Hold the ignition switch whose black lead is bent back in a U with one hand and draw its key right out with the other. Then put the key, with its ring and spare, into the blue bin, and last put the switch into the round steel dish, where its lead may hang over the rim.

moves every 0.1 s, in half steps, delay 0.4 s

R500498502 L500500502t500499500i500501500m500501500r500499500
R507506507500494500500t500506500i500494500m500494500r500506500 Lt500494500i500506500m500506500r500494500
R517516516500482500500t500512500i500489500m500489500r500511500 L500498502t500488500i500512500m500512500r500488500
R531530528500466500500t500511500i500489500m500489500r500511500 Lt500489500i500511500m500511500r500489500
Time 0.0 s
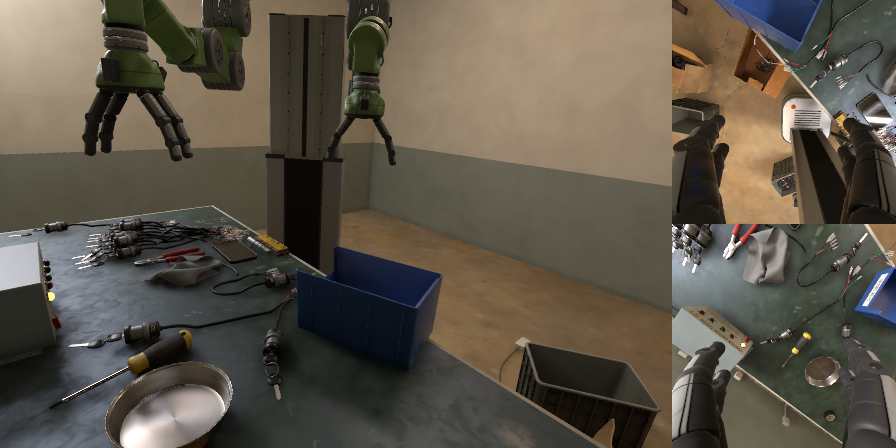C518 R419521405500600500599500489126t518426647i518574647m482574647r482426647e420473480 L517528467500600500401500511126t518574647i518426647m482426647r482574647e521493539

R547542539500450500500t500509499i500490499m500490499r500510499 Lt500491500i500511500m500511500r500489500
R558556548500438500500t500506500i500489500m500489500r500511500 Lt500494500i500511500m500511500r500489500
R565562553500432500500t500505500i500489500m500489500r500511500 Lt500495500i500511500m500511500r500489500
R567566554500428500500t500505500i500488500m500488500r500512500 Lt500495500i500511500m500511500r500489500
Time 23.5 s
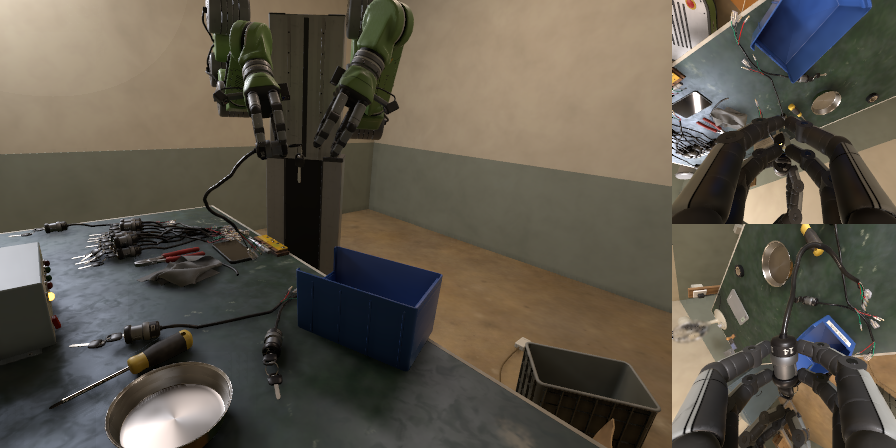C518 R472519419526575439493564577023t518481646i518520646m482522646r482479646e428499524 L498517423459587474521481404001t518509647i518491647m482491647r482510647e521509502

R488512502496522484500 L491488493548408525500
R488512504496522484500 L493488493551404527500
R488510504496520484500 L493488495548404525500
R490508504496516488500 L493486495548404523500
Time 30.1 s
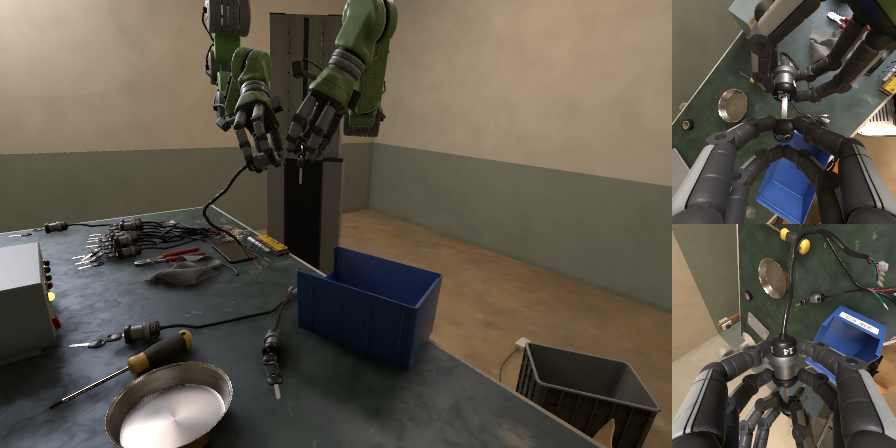C518 R467524419521566428532565569023t518481646i518520646m482522645r482479647e425505532 L487520416457589485518525595015t518515645i518484646m482495645r482504645e518506490

hold
hold
R494492485498494510500 L512500496499504496500
R486486464495484523500 L526500488496506490500
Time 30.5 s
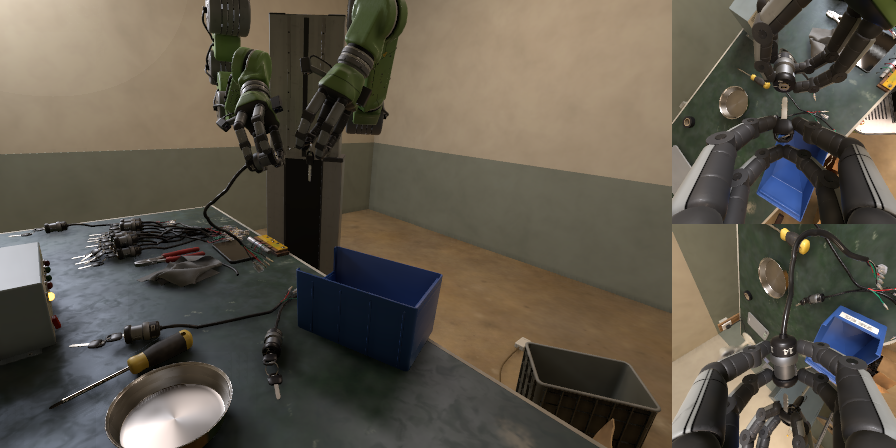C518 R468524419521566428532565569023t518481646i518520646m482522645r482479647e425505532 L491518416457589485518525595015t518515645i518484646m482495645r482504645e519504490

R478476437494472539500 L543500477495508483500
R473470419492464552500 L558502469494512477500
R469466404491456558500 L573502462494514473500
R466464398491452562500 L582504457493516469500
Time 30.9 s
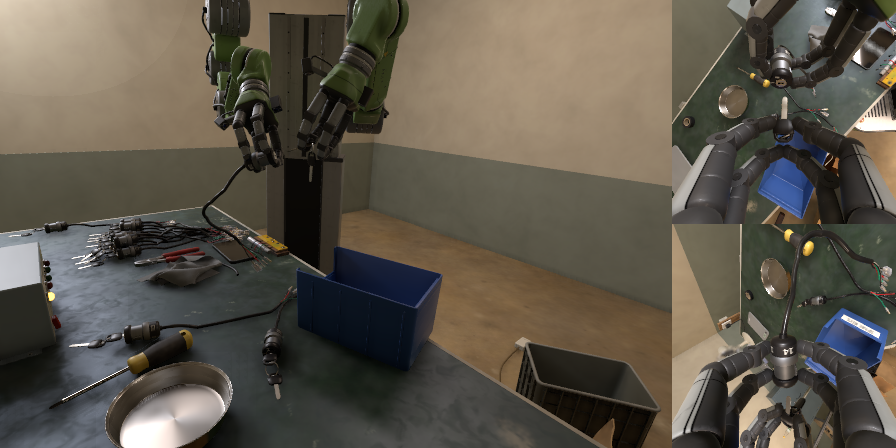C518 R467524417520566428527567569023t518481646i518520646m482522645r482479647e426505531 L493519415459590485520525595015t518515645i518484646m482495645r482504645e519504489

R464460398492452564500 L584504457493518467500
R464460398494452566500e510472444 L582502457493518465500e508464472
R464462398496450563500 L573502464495516468500
R463460394498448563500 L560500470496512474500
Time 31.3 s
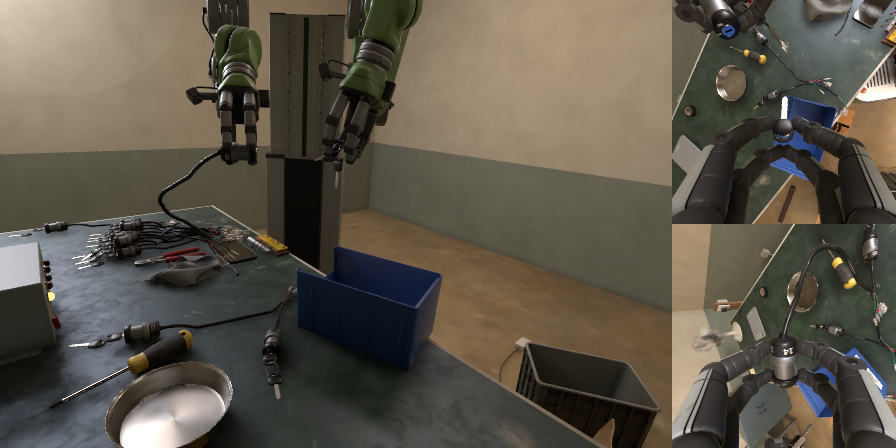C518 R461518398515569429481572567023t518481646i518520646m482522645r482479647e430500516 L506520407473595485533524591015t518515645i518484646m482495645r482504645e521498485

R464460396498448563500 L541500479497508482500
R464462398500450563500 L526500488498506488500
R467462404501452559500 L514498496
R469464416500456551500 L504498501499500496500
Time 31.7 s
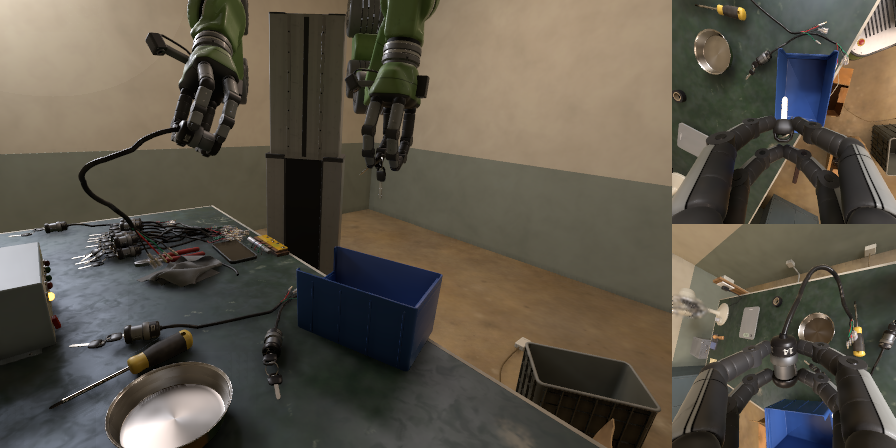C518 R453511376508572431430553548023t518481646i518520646m482522645r482479647e432490495 L523521398493598484549518585015t518515645i518484646m482495645r482504645e523492479

R477472441500466538500
R484480464500478526500 Lt500473486i500543471
R492488485498488512500
R496494499
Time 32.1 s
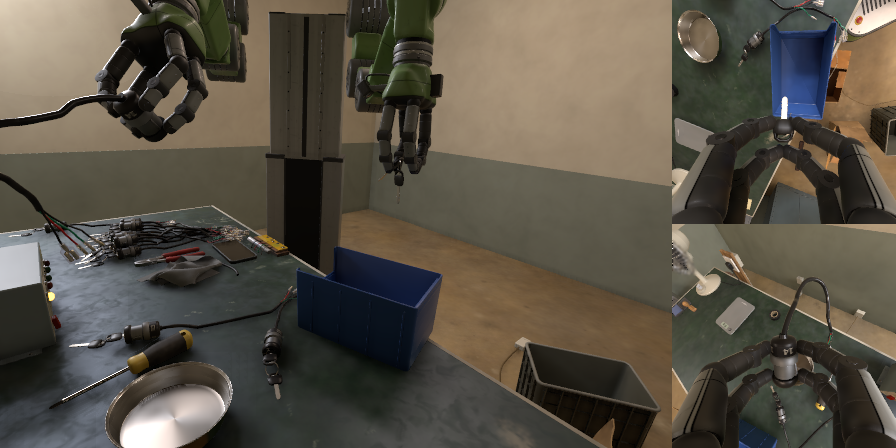C518 R446504354500575434403515517023t518481646i518520646m482522645r482479647e433472474 L529521395499599483553515583015t518515645i518484646m482495645r482504645e524490477

hold
hold
hold
hold
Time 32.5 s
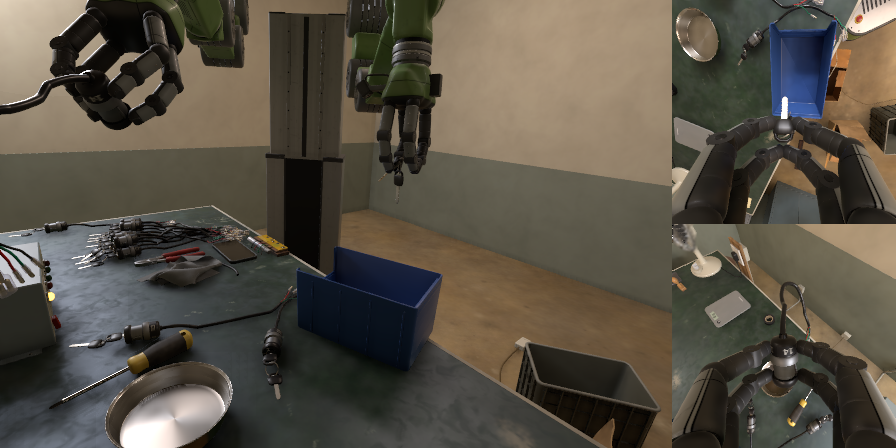C518 R443501346498575434400499502023t518481646i518520646m482522645r482479647e433460465 L529521395500598483553515584015t518515645i518484646m482495645r482504645e524490477

hold
L496498503
hold
hold
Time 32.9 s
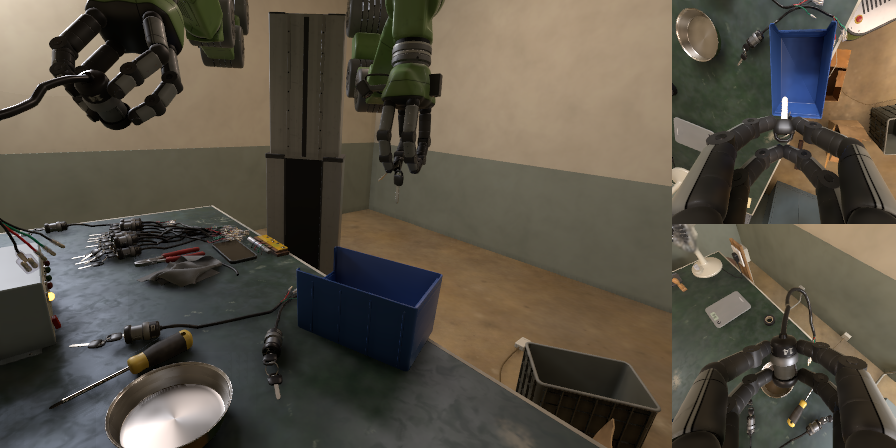C518 R443501346498575433400500503023t518481646i518520646m482522645r482479647e433461465 L529521395500599483553515584015t518515645i518484646m482495645r482504645e524490477

Ri500484494r500516493
hold
hold
hold
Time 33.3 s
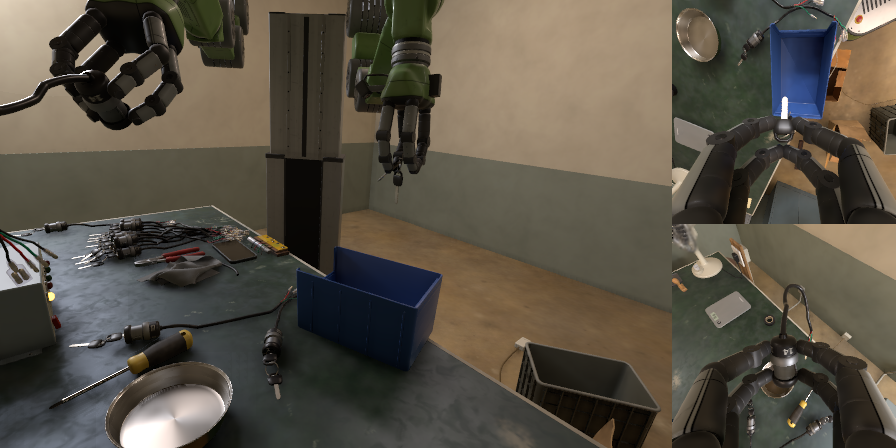C518 R443501346498575433400500503023t518481646i518520646m482522645r482479647e433461465 L528521395500599483553515584015t518515645i518484646m482495645r482504645e524490477

hold
hold
hold
R499500504e501502494 Le501500496
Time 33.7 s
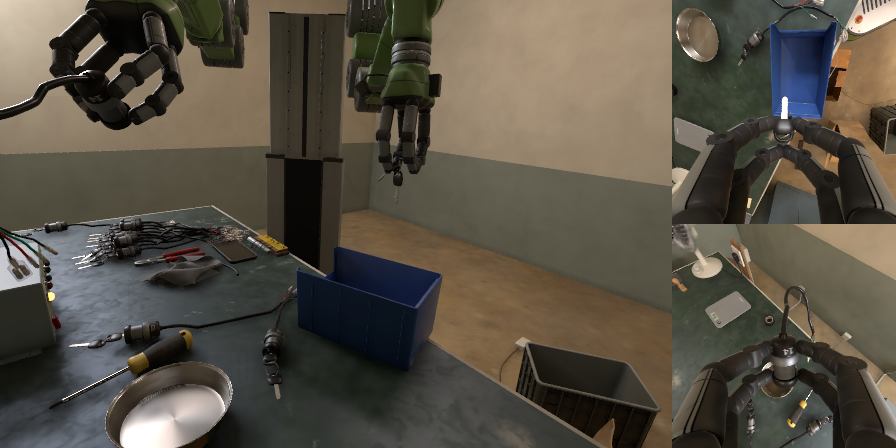C518 R443501346498575433400500503024t518481646i518520646m482522645r482479646e433461465 L528521395500599483553515584015t518515645i518484646m482495645r482504645e524490477

R499506504e501508494 L499506504e501506496
R499514504e501516496 L499516504e501516496
R499522504e499522496 L498524502e501524494
R497532505e499528496 L498532502e501530494
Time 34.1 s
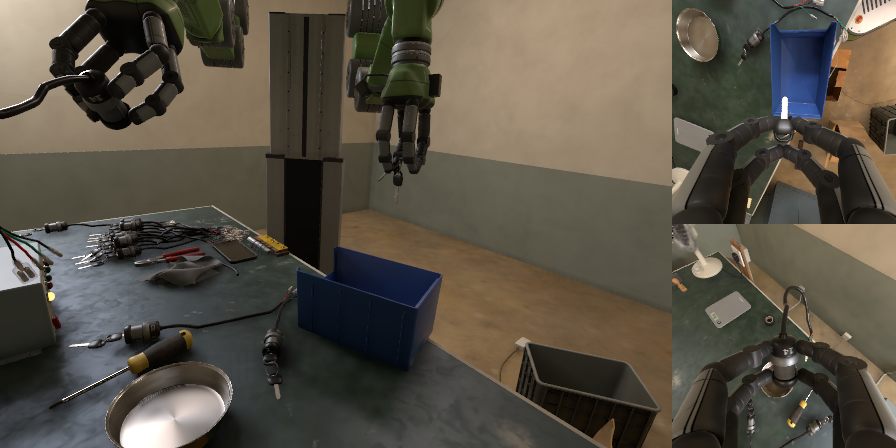C518 R443501346498575433400500503024t518481646i518520646m482522645r482479646e433461465 L528521395500599483553515584015t518515645i518484646m482495645r482504645e524490477

R497540505e499534496 L498540502e501536496
R499542504e499536496 L499542504e502540498
R499538504e501536496 L499538504e501538496
R499532504e501534496 L500534502e501536494
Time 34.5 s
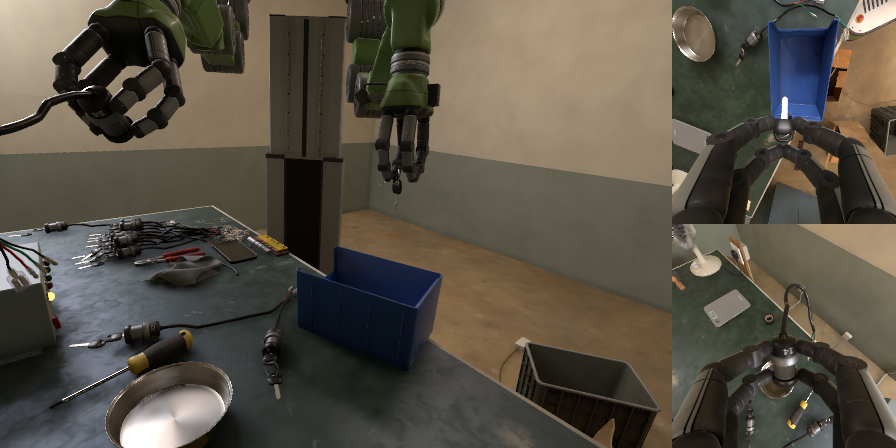C518 R443505346498575433400500503024t518481646i518520646m482522645r482479646e433465465 L528526395500599483553515584015t518515645i518484646m482495645r482504645e524494477

R499534506e501534496 L500534502e501536494
R499536506e501536496 L499536504e501538496
R499534504e501536494 L499534504e499536496
R499534504e501534494 L498534502e499536496
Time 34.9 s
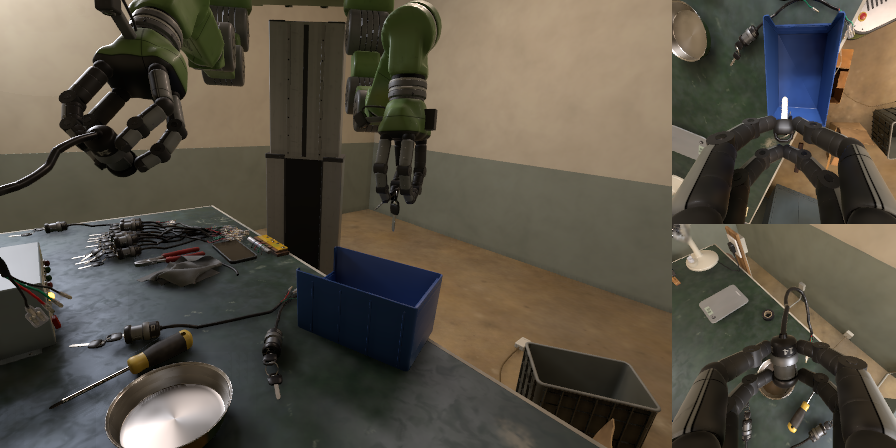C518 R443514346498575433400500503024t518481646i518520646m482522645r482479646e433473465 L528534395500599483553515584015t518515645i518484646m482495645r482504645e524502477

R497534505e499532494 L498534502e501536494
R499534504e499534496 L498536502e499536496
R499534504e501534494 L499536504e499536496
R499532504e501532494 L499532504e501534496
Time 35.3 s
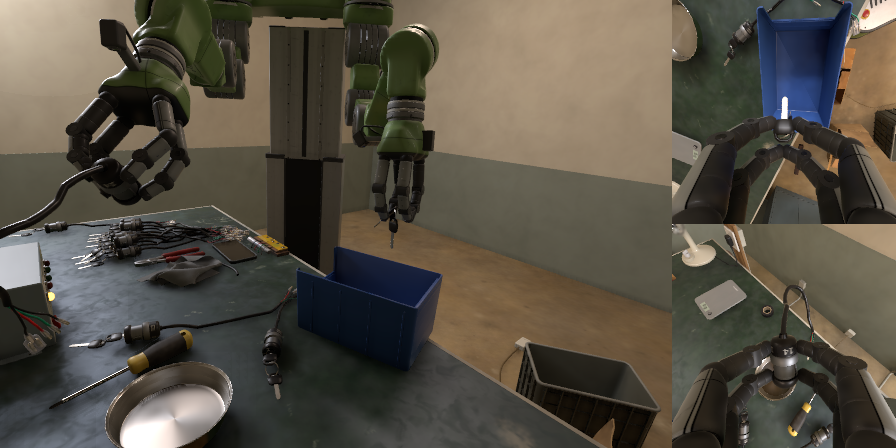C518 R443522346498575433400500503024t518481646i518520646m482522645r482479646e433481465 L529542395500599483553515584015t518515645i518484646m482495645r482504645e524510477

R499534504e499532496 L499532504e501534496
R499532504e499532496 L498532502e501534494
R499534504e499534496 L498534502e501536496
R497534505e499534496 L498536502e501536496
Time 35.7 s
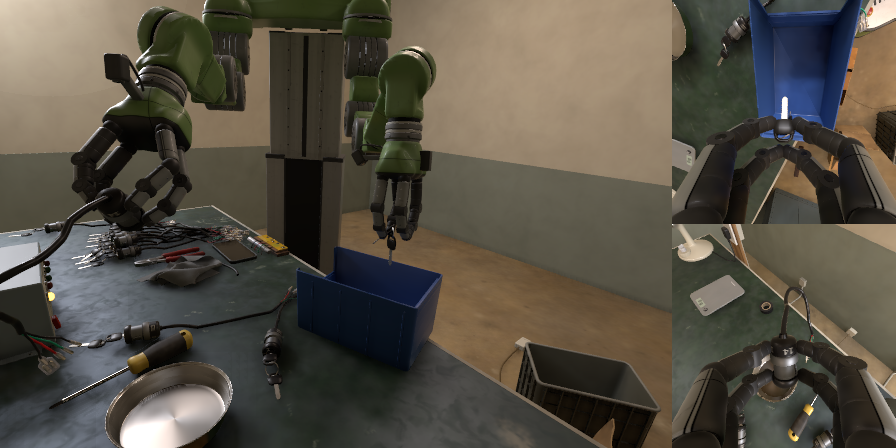C518 R443530346498575433400500503024t518481646i518520646m482522645r482479646e433488465 L528550395500599483553515584015t518515645i518484646m482495645r482504645e524518477

R497532505e499532496 L498534502e501534496
R499530504e501530494 L499530504e501532496
R499528504e501530494 L499528504e501532496
R499530504e501532496 L499532504e501534496
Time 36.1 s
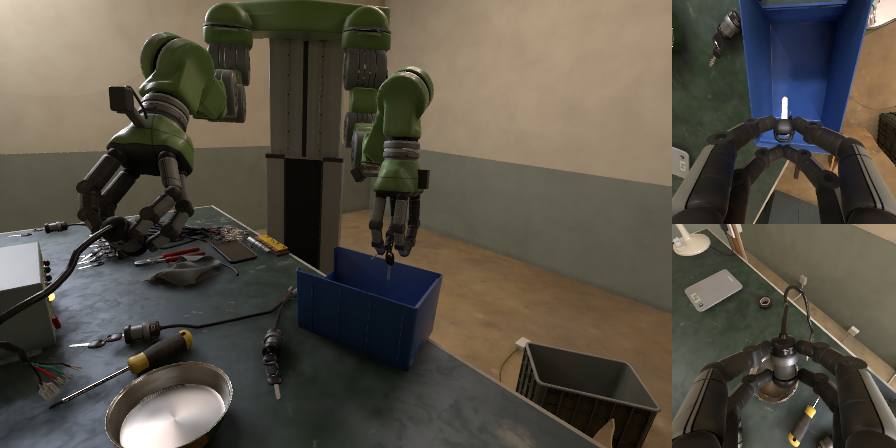C518 R443538346498575433400500503024t518481646i518520646m482522645r482479646e433496465 L528558395500598483553515584015t518515645i518484646m482495645r482504645e524525477

R499534504e501534496 L498534502e501534496
R499534504e501532496 L498532502e501532496
R499528504e501528496 L500530502e501530496
R499528504e501528496 L500530502e501530496
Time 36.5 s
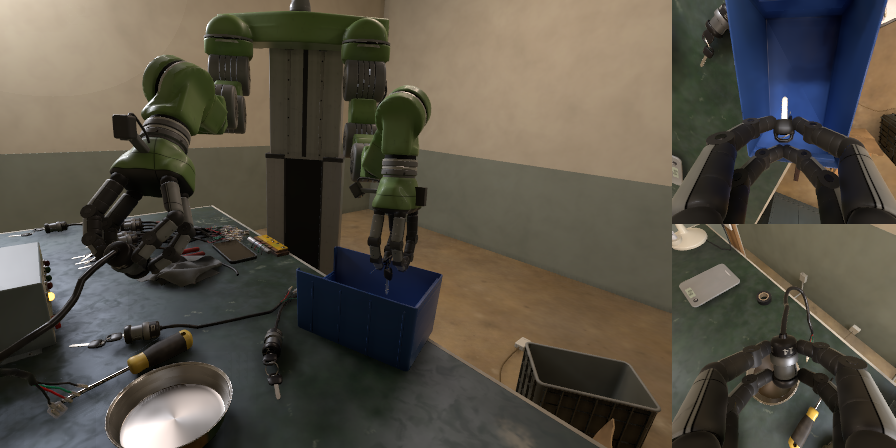C518 R443545347498575433400500503024t518481646i518520646m482522645r482479646e433503465 L528565395500599483553515584015t518515645i518484646m482495645r482504645e524533477

R499528504e501528494 L498528502e501530496
R499530504e501530494 L499530504e499532496
R498530502e501530496 L498530502e501532496
R499530504r500515495e499530496 L498530502e501532496
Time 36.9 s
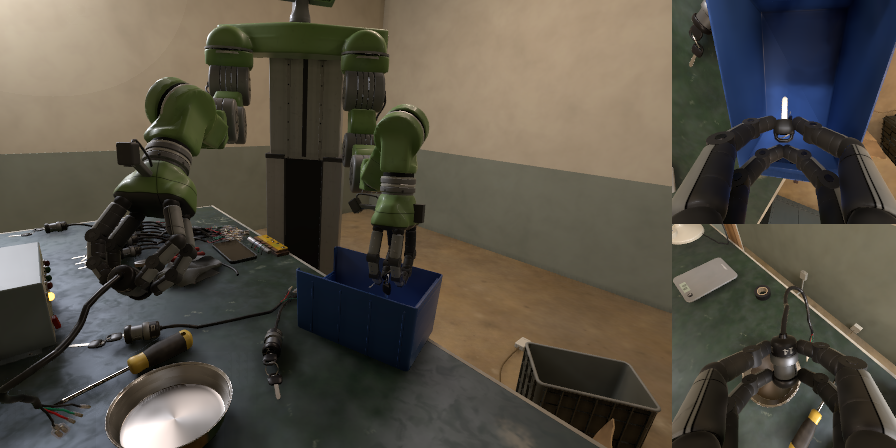C518 R443552347498575433400500503024t518481646i518520646m482522645r482479646e433510465 L529572395500599483553515584015t518515645i518484646m482495645r482504645e524540477

R499530504e499530496 L498530502e501532496
R499530504e499530496 L499530504e501532496
R499530504e501530496 L499530504e501532496
R498528502e501528496 L500530502e501530496
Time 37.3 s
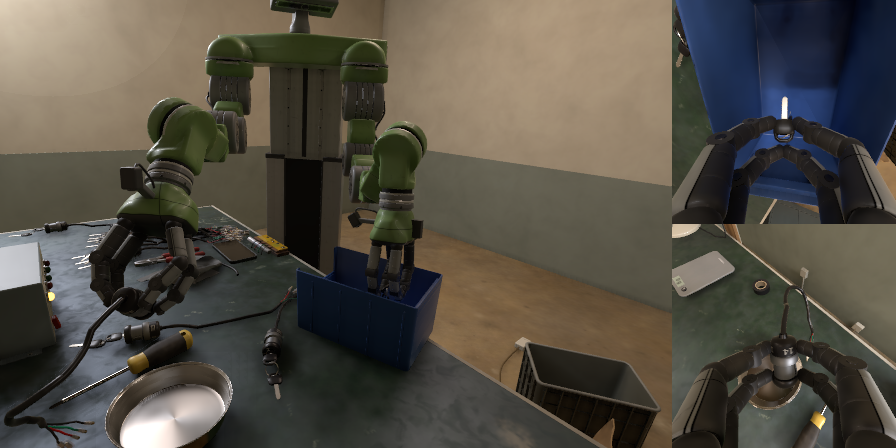C518 R443559346498575433400500503024t518481646i518520646m482522645r482479646e433517465 L528579395500599483553515584015t518515645i518484646m482495645r482504645e524547477

R499528504e501528496 L500528502e501530496
R499526504e499528496 L498528502e501530496
R499526504e499528496 L498526502e501530494
R498520502e501526494 L498520502e501526494
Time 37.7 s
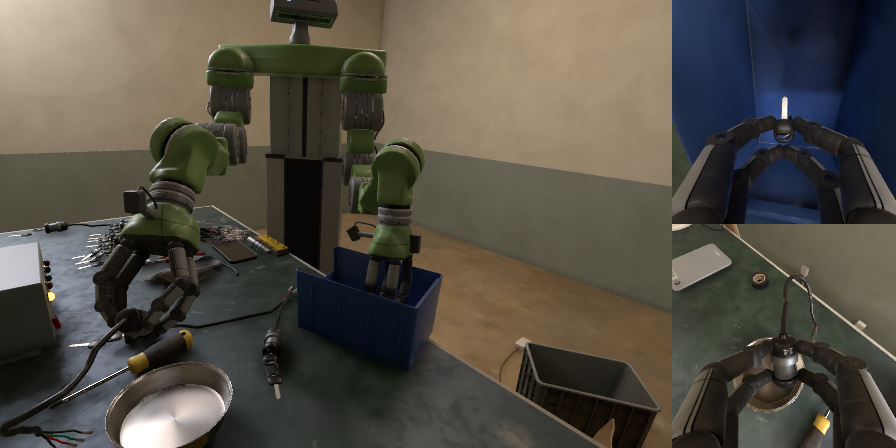C518 R443566347498575433400500503024t518481646i518520646m482522645r482479646e433524465 L528586395500599483553515584015t518515645i518484646m482495645r482504645e524554477

R498512502e501518494 L498512502e501518494
Re501506494 Le501508494
hold
hold
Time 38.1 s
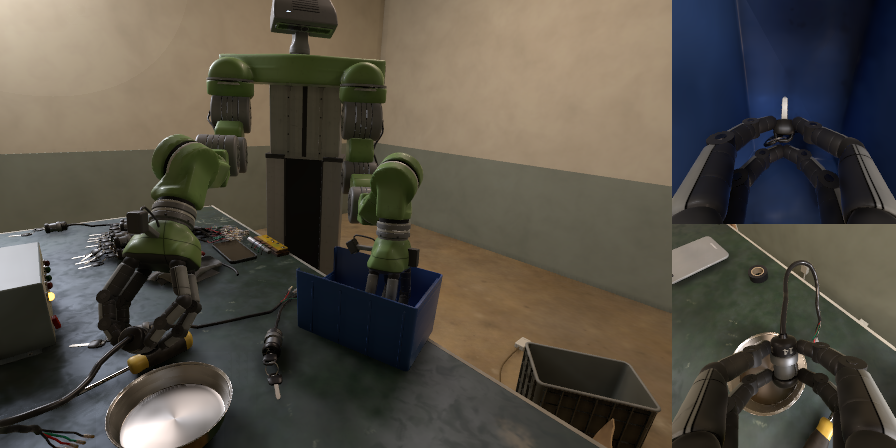C518 R443572347498575433400500503024t518481646i518520646m482522645r482479646e433531465 L528592395500599483553515584015t518515645i518484646m482495645r482504645e524560477

hold
R499500504 Lt500474487i500542473m500536473r500464473
Lt500487495i500522490m500519489r500480489
Lt500500499i500501500m500501500r500499500
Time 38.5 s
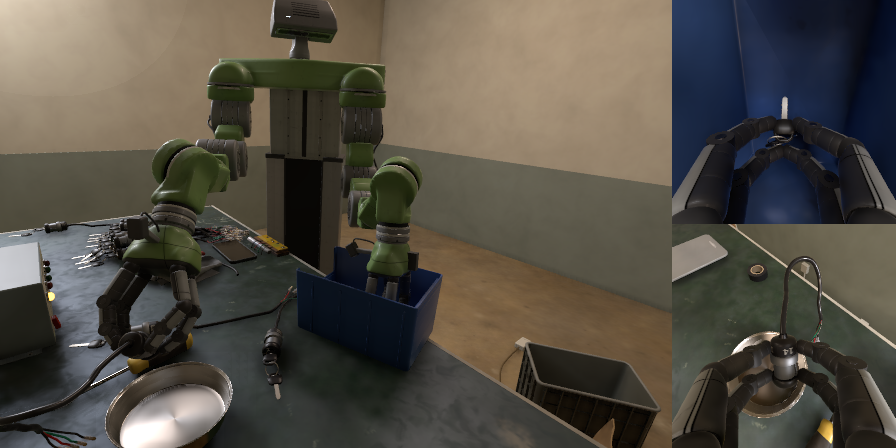C518 R443573346498575433400500503024t518481646i518520646m482522645r482479646e433533465 L528593395500599483553515584015t518515645i518484646m482495645r482504645e524563477

Lt500501500i500499500m500499500r500501500
Lt500501500i500498500m500499500r500501500
Lt500501499i500498499m500499499r500501499
Lt500502499i500498499m500498499r500502499
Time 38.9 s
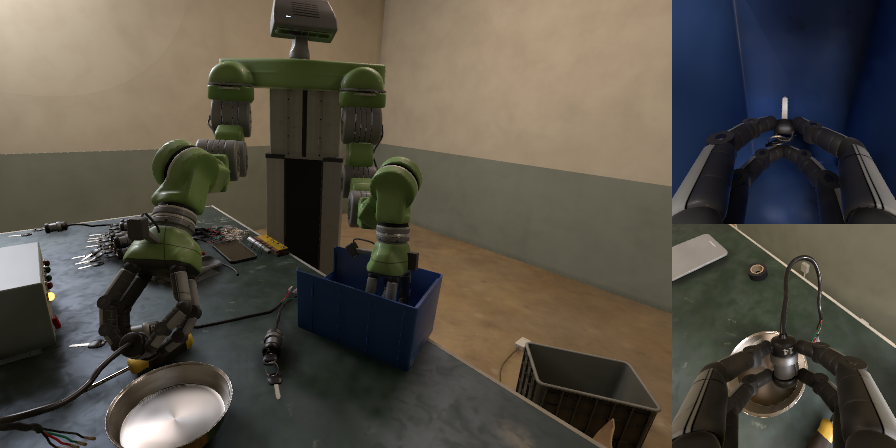C518 R443573346498575433400500503024t518481646i518520646m482522645r482479646e433533465 L528593395500599483553515584016t518516646i518484646m482494646r482504646e524563477

Lt500509500i500492500m500487500r500514500
Lt500510501i500491501m500483501r500518501
Lt500507501i500495500
Lt500500501i500499500m500493501
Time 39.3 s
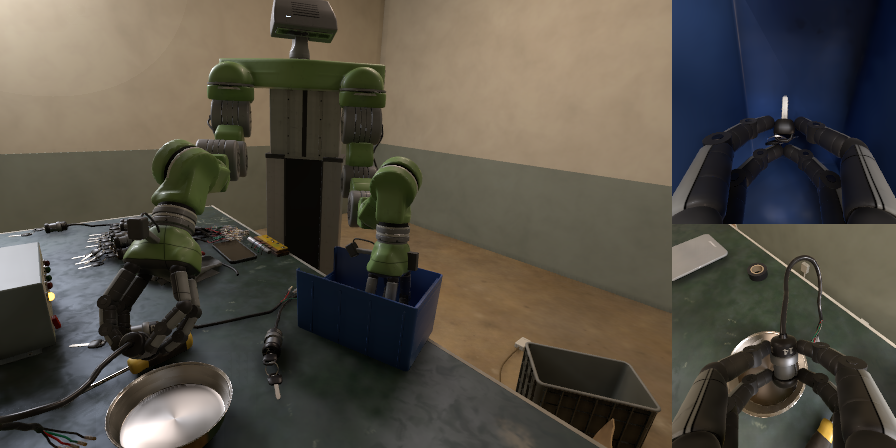C518 R443573346498575433400500503024t518481646i518520646m482522645r482479646e433533465 L528593395500599483553515584022t518519645i518481646m482492646r482507646e524563477

R507508505502498500500 L500488502t500501500i500498500m500495500r500506500
R519524505504494499500e505512491 L500470502t500500501m500496500
R529542506504490501500e508520489 L498448502t500501500
R533556507506488499500 L498430502498500500500
